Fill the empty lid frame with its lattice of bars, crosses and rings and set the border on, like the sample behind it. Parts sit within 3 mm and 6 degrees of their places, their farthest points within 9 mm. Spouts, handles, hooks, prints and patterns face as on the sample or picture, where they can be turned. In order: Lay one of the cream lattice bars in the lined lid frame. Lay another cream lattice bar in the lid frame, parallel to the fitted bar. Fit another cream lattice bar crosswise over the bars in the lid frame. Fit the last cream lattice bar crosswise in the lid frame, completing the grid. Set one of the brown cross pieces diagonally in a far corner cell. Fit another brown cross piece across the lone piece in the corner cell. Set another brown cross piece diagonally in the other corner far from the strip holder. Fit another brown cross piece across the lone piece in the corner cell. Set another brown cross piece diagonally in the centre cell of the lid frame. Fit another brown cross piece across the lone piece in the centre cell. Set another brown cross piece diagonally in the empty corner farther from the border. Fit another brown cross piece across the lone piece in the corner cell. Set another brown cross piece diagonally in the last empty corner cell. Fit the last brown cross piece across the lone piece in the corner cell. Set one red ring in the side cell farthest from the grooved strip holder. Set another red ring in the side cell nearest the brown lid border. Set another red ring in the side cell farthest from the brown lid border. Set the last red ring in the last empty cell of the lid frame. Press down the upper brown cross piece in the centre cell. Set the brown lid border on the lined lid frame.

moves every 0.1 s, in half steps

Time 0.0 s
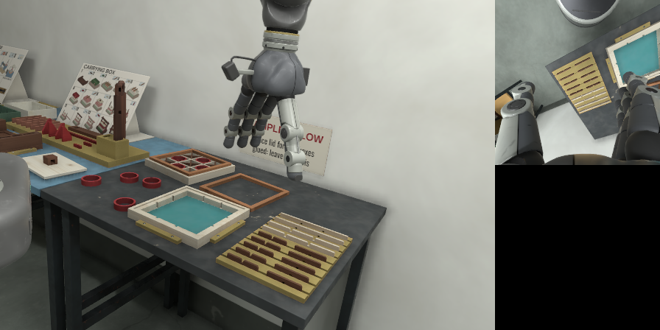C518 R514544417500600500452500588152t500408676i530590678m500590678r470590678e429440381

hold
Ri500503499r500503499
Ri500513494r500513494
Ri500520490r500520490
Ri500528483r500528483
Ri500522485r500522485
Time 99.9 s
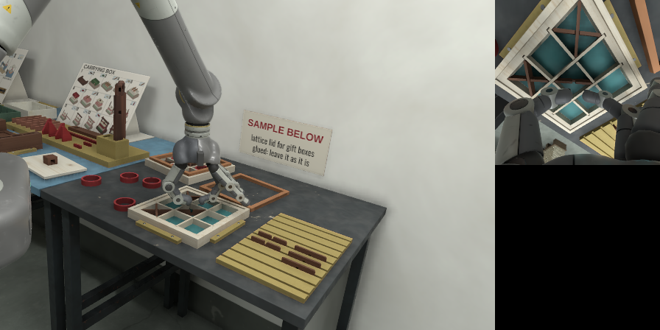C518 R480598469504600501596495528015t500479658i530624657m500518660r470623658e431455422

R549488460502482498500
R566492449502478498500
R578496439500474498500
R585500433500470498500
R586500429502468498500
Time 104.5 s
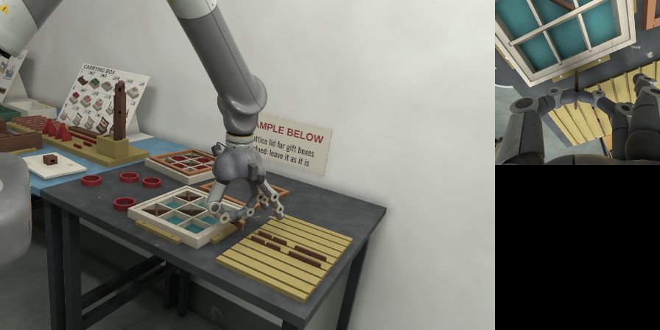C518 R502596451506600504585493552000t500487658i530604672m500508660r470605671e446454408

R415500567498530502500
R417500565499530504500i500501499
R424500559499528504500
R435500553498524502500e458502534
R449506540498518502500
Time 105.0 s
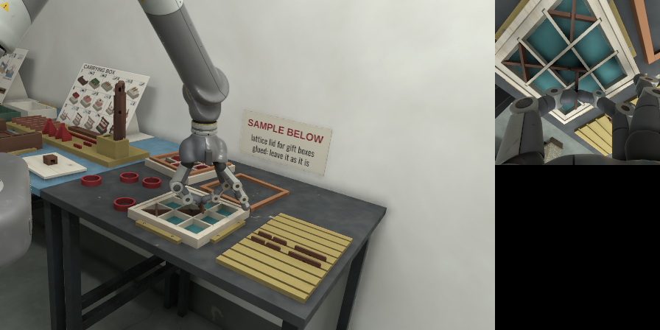C518 R481596467504600501596496528000t500487658i530605671m500508660r470605671e433453418

R463512529500512502500
R479514516500508502500
R489512508
hold
R500502500
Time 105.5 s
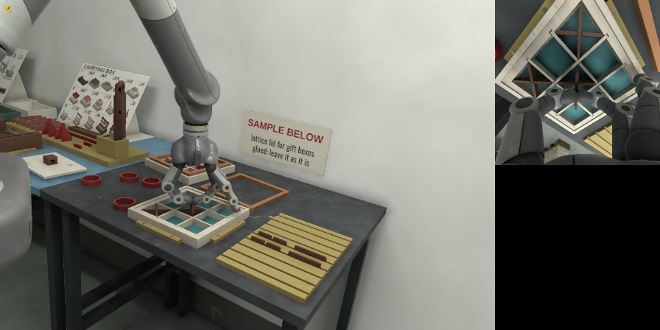C518 R477599470503600501597497524000t500487658i530605671m500508660r470605671e431455422

hold
hold
R499502504503502495500
R498504509504502491500
R498506509499502492500
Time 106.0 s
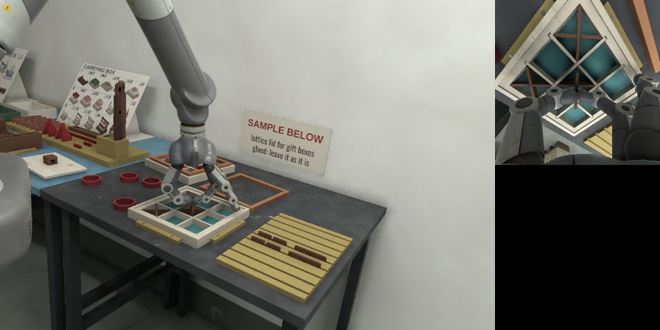C518 R477599471507600502597493523000t500487658i530605671m500508660r470605671e429455423

R499506506493502495500
R501508504496500499500
R500506502
R500504500506500501500
R500506500510500500500
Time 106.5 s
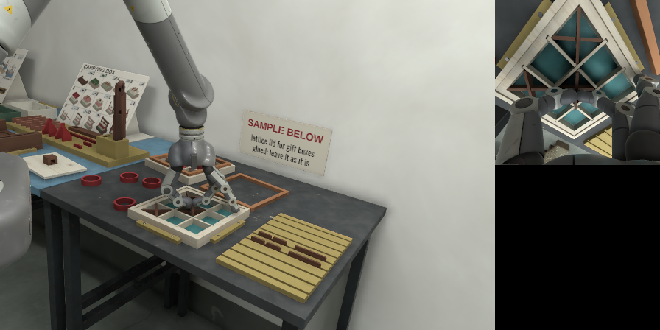C518 R477601472508600502597492522000t500487658i530605671m500508660r470605671e429456425

R500508498509500496500
R499510496509500494500
R500508498507500495500
R502508498503500495500
Rm500496498
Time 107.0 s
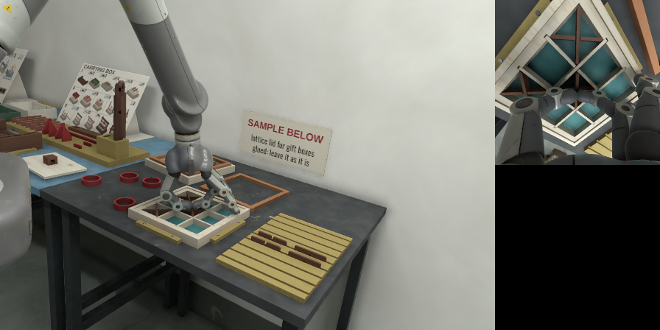C518 R477603472512599508597486522000t500487657i530605671m500508660r470605671e429455423

hold
hold
Rt500501499m500498499
R500498500t500501500m500499500
R500488500500494500500t500498500m500502500
R500480500500484500500t500495500i500503498m500506500r500504498
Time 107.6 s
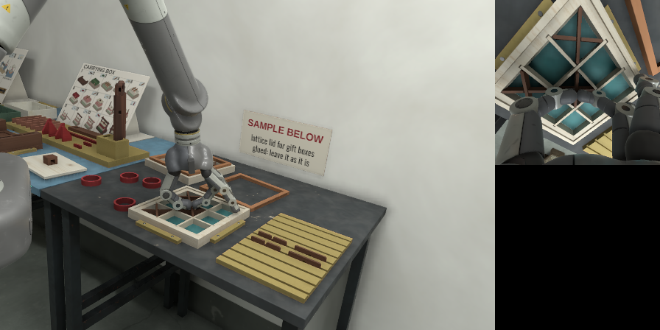C518 R477602472512599508596486525000t500486658i530605671m500509660r470605671e428454423

R500484498498452500500t500495500i500511493m500508500r500511493
R500494498496418501500i500514491r500513491
R500498500496402501500i500513491r500513491
R500498502498400500500t500499500i500509493r500510493
R500500500498402498500r500506495
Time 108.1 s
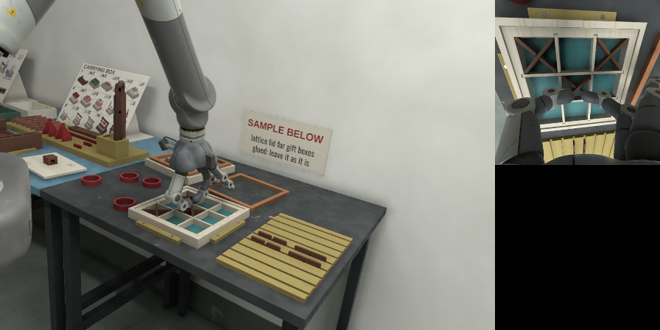C518 R476600472504599512548488587011t500482657i530622659m500516660r470623659e439453414

R500500500496402499500i500503497
R500502502489400498500r500503497
R501506504486408499500i500502498
R499516504490444500500i500504496
R500522500498482498500
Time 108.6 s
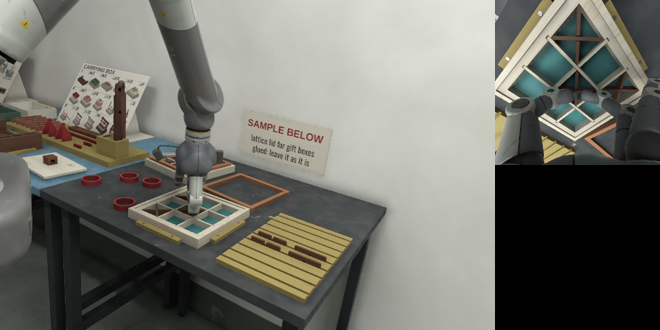C518 R476602472499600504477496597011t500482657i530622659m500516660r470622659e448457412

R500518498500498500500r500504496
R500512500
R500510500t500499501
hold
R498510500t500498502
Rt500498503
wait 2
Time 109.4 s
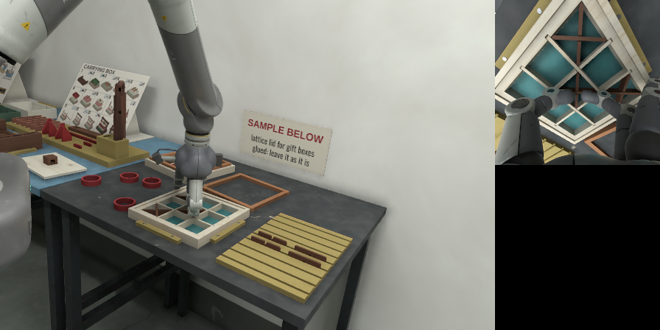C518 R476604472499600504477496597011t500482656i530622659m500516659r470622659e449459413

R500500500t500496504m500502501
R500492500t500495504m500503501
R500488498m500502500
R500486498
R504484499t500500499
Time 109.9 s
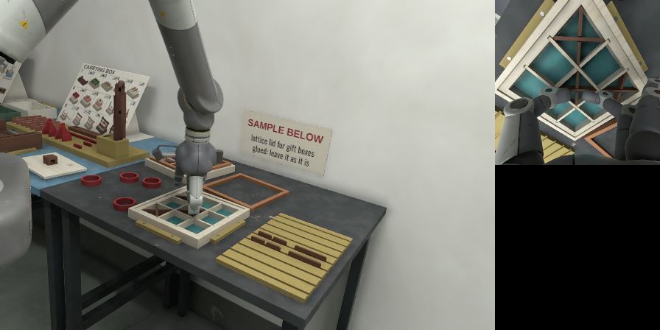C518 R476601472499600504477496597017t500478660i530622659m500518660r470622659e448457411

R507482495500504500500t500502498
R520480486500510500500
R534482475502518500500
R555488465502526500500
R569494454502532500500
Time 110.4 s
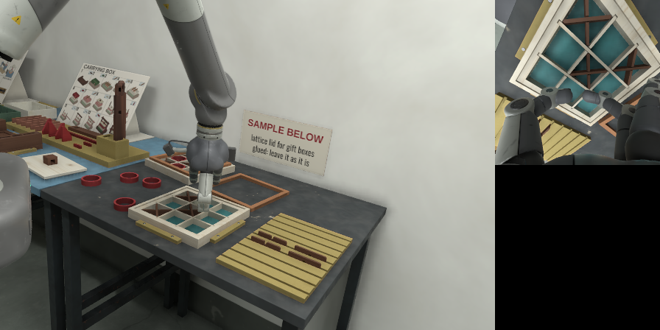C518 R486597466500600505494495600016t500480658i530622659m500518660r470622659e448455407

R583498446504540501500
R591498440504544499500
R592500438504544499500
R590502438504544499500
R585508443502540500500
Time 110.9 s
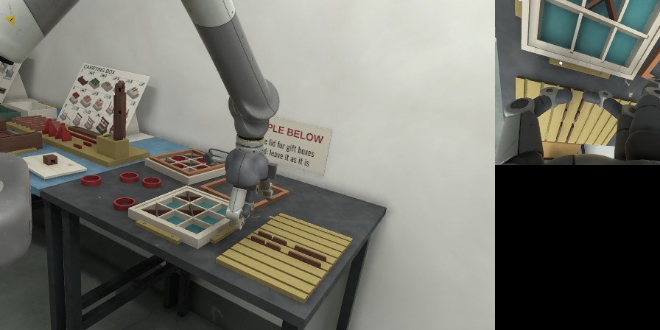C518 R511597450503600509534491594016t500480658i530622659m500518660r470622659e455457400

R572518452502534498500
R555522465502526498500
R538520475502518498500
R523516483500512498500
R513512492500506498500
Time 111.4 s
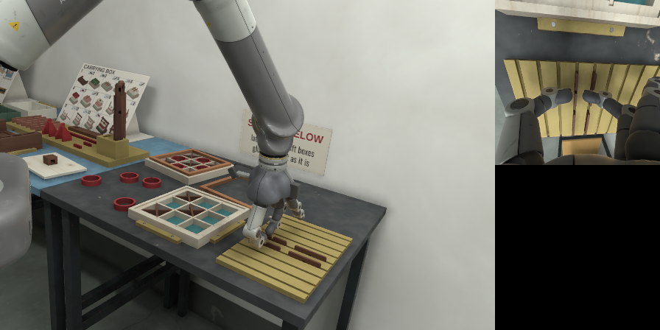C518 R523602442505599509552490585016t500480658i530622659m500518660r470622659e462461398

hold
hold
hold
hold
R500506500500502500500t500504500i500503497m500496500r500503497
R500510500t500505500m500495500
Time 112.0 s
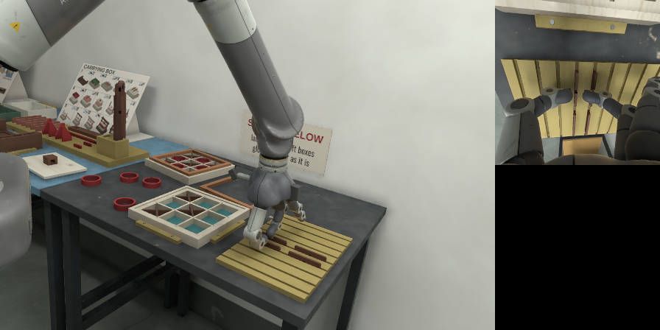C518 R523603442506599509552490585014t500480658i530622659m500518660r470622660e462462399

R500510502m500495500
R500506502502500500500t500504500i500503497m500495500
R500504500t500504500m500495500
Rt500504500m500495500
Rt500504500m500495500
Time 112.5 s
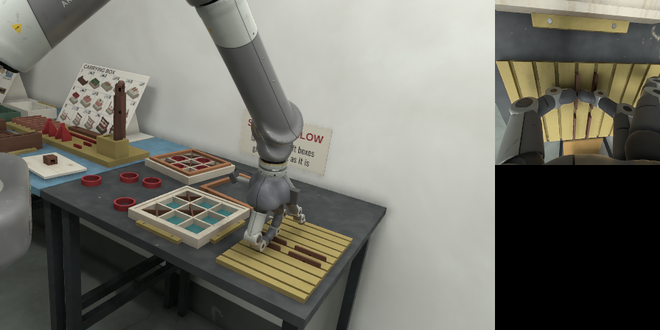C518 R523605442506599509553489584000t500486658i530621660m500510660r470621660e463463399

Rt500504499
Rt500501498i500503497m500498498r500503497
Rt500502497i500500499m500495496r500499500
Ri500496503r500496503
R500498500t500503498i500496504m500496498r500495504
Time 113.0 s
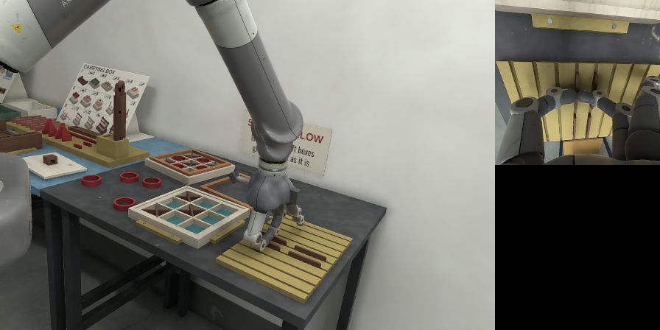C518 R523605442506599509553489584000t500487658i530618663m500509659r470618663e463463399

R500496500t500502499i500498502m500497499
R496488501500498500500i500501499
R490480502498494500500m500498499r500503497
R479474506498488500500r500504497
R461472511498480502500i500499501
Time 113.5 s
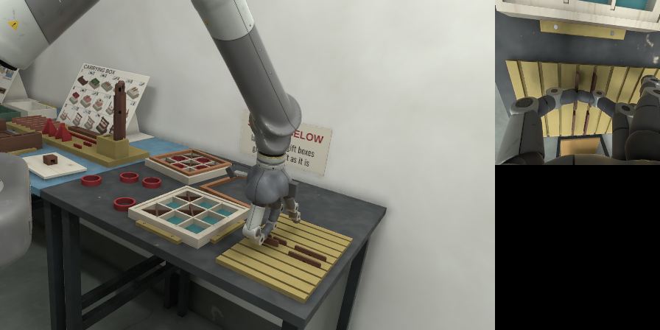C518 R520601442505599509548490587000t500487658i530615665m500508660r470611668e461460398

R442472515498468502500
R426474518496456501500i500499500
R411484523494448501500i500502498
R403496526494444501500
R409500525494448501500m500497499
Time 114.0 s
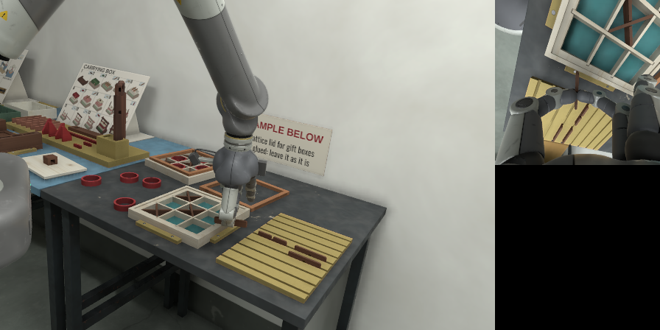C518 R499596448501600507508493599000t500487658i530611668m500508660r470615665e451453397

R422502521496456501500i500505497
R440506515496466501500i500504497r500500499
R457512510496474503500i500502498r500499500
R473514507498484502500i500499501
R487512505i500497502
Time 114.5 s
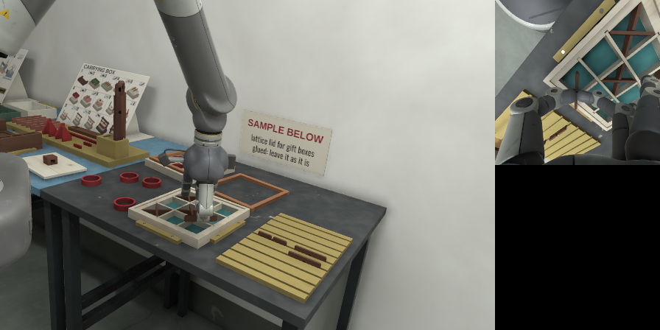C518 R484598452499600503478497597000t500487658i530614666m500508660r470609669e448452399

R494506501500498500500
Ri500500499r500506495
Ri500500499r500507495
Ri500498501
R500500500r500507495
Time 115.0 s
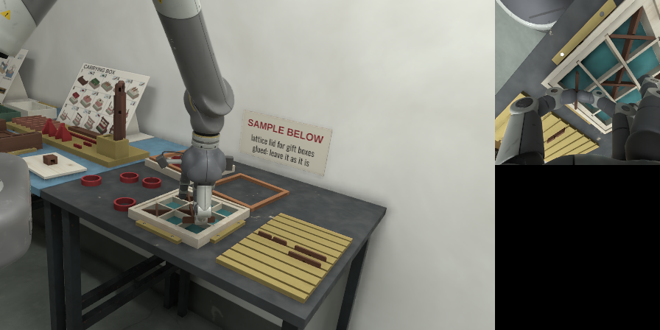C518 R483598452499600503477497597000t500487658i530611667m500508660r470611668e448452399

R494502499504500497500
R489506498507500495500
R489506498507500493500
R494506499505500493500i500501500
R496506499
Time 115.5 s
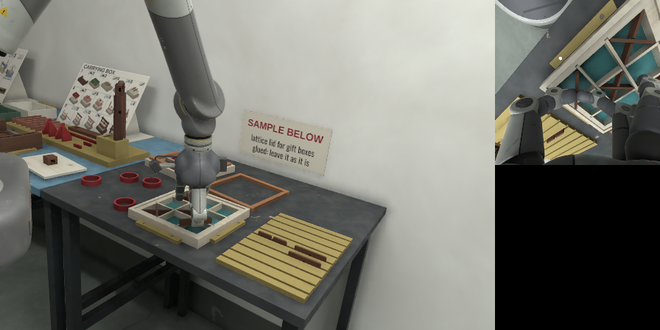C518 R481600452504600508477493597000t500487658i530610668m500508660r470616665e446451399

R496506499500500500500
R500506500499500504500i500501499
R502506502498500509500i500502498
R502508500500500508500i500501499
R502510500500500508500i500499500
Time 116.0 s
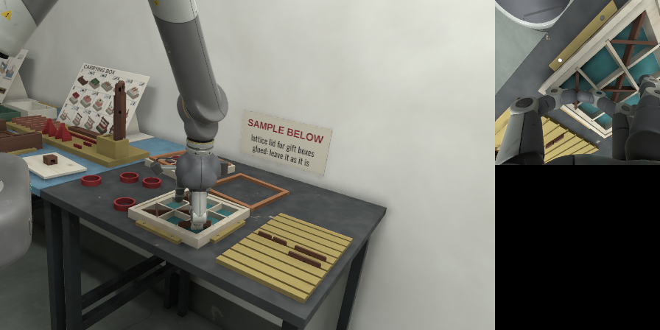C518 R481602451500600507477493597000t500487658i530612667m500508660r470616665e449452399

R502508502
R502508500500500502500
hold
hold
hold
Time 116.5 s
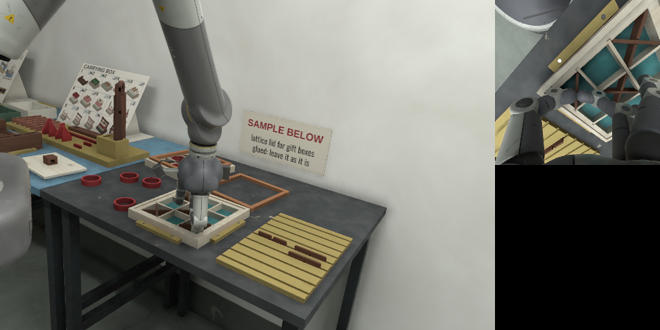C518 R481603452497600507477493597000t500487658i530610668m500508660r470616664e451454399

Rt500501500i500507495m500500499r500504496
Rt500499500i500510493m500501500r500506495
Rt500493500i500510493m500508500r500505496
Rt500494500i500508494r500508493
Ri500505496
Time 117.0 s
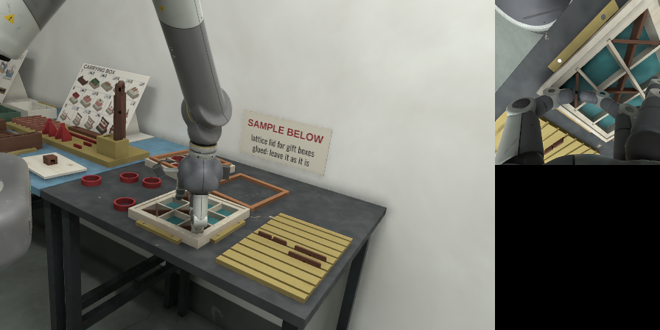C518 R481603452497600507477493597009t500482658i530622659m500515660r470621660e451454399

hold
Ri500502498
Rr500503497
R500496500
R500492500r500504497
R502486500r500504496
R504482497500502502500r500502498
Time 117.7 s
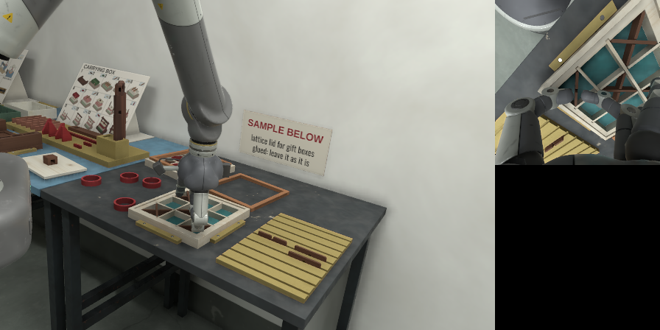C518 R482602452497600507477493597012t500481658i530625657m500516660r470624658e450453398

R515482493500506502500
R530482488500510500500
R548484483500518500500
R567488477502524500500
R584492468502530500500
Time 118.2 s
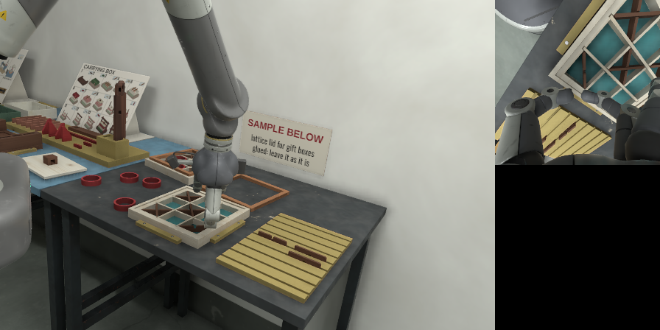C518 R492597448498600508490492599012t500481658i530625657m500516660r470625657e452452394

R597496463502534500500
R601500463500536500500
R603502462500538498500
R601500463502538498500
R601500463502536498500
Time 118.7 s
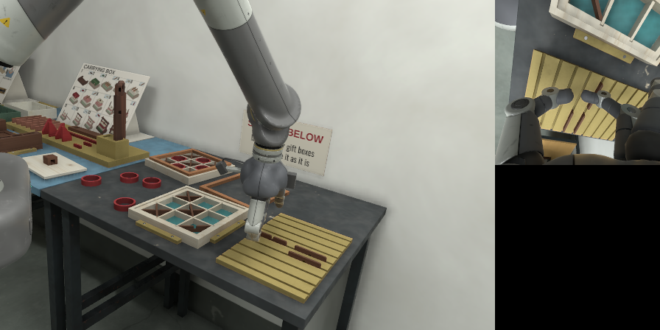C518 R519597438501600509525491596012t500481658i530625657m500516660r470624657e461458391

R597504463502534498500
R585514468502530498500
R569520475500524498500
R551522480500518498500
R533518490502512498500
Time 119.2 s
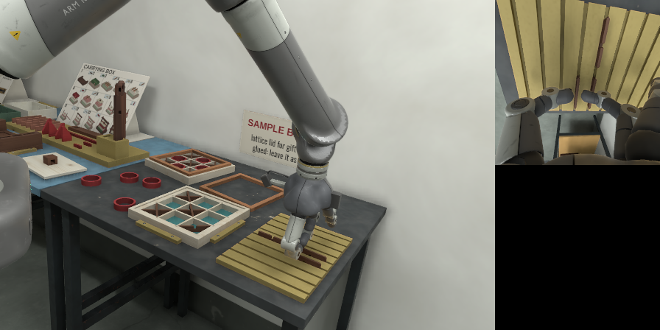C518 R541601430504600509549490587012t500481658i530625657m500516660r470624657e471467391

R519514492502508498500
R507508497500504498500
R502504500
hold
hold
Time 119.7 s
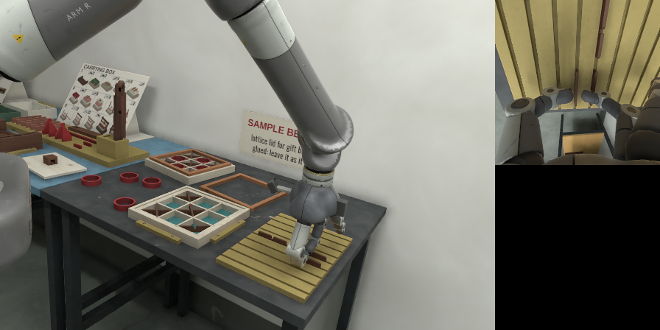C518 R544603429505599509552490585012t500481658i530625657m500516660r470624657e472469391

R498504502t500504500m500496500
R496510503t500505500m500495500
R496512501
R500508500t500504500m500495500
Rt500504500m500495500
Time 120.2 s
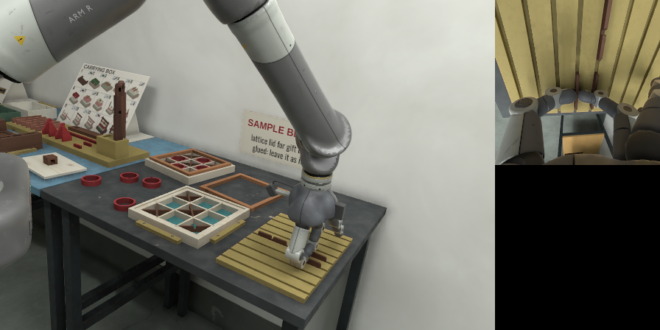C518 R543605429505599509552490585001t500486658i530625657m500510660r470624657e473470392

Rt500504500m500495500
Rt500500499m500499499
Rt500501498i500495505m500496497r500495504
Ri500493506r500493506
Rt500503498i500493506m500495497r500493506
